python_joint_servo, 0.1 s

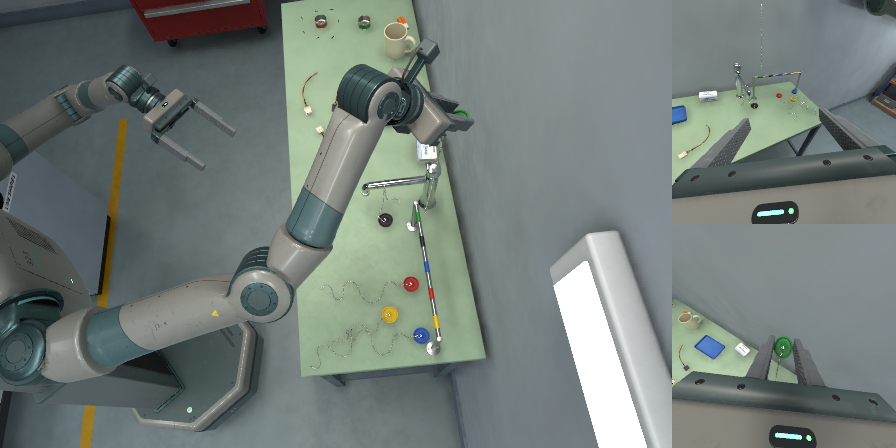R joints 98 31 -50 51 -132 86 20, 903 -427 593, 69 -12 -72, -18 -98 -1, 34. L joints 45 39 -39 124 -102 58 12, 567 21 346, 28 -86 -43, -85 -43 31, 128. Torso joints 798. Camera 462 -713 1299, 18 36 -92, 76 -65 -10
right.servo_j([1.709, 0.534, -0.875, 0.898, -2.310, 1.504, 0.347])
right.gripper.move(0.034)
left.servo_j([0.793, 0.673, -0.677, 2.170, -1.780, 1.020, 0.204])
left.gripper.move(0.128)
torso.move(0.798)

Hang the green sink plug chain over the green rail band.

right.servo_j([1.725, 0.493, -0.886, 0.790, -2.327, 1.431, 0.302])
right.gripper.move(0.032)
left.servo_j([0.793, 0.673, -0.677, 2.171, -1.780, 1.021, 0.205])
